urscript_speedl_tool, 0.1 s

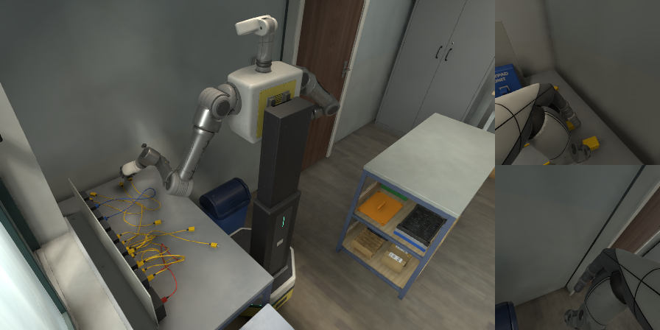R 141 1017 1664, -17 99 2, 15 0 99, 18, tips 15 27 134, 17 75 135, 7 47 81, -11 44 71. L -607 1092 1308, -24 86 44, 88 0 48, 18, tips 15 -27 135, 16 -75 136, 7 -47 80, -11 -43 72. Base. Camera 1146, 3 61 79, 100 -4 0

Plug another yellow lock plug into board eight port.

speedl(in_tool([0.000, 0.000, 0.000, 0.00, 0.00, 0.00]), a=5) # right
rq_move(211) # right
set_thumb([0.000, 0.000, 0.000]) # right
set_index([0.000, 0.000, 0.000]) # right
set_middle([0.000, 0.000, 0.000]) # right
set_ring([0.000, 0.000, 0.000]) # right
speedl(in_tool([0.006, -0.003, 0.062, 0.02, 0.00, -0.04]), a=5) # left
rq_move(213) # left
set_thumb([0.003, -0.010, 0.000]) # left
set_index([0.000, 0.000, 0.000]) # left
set_middle([0.000, 0.000, 0.000]) # left
set_ring([0.000, 0.000, 0.000]) # left
set_base([0.000, 0.000, 0.00])
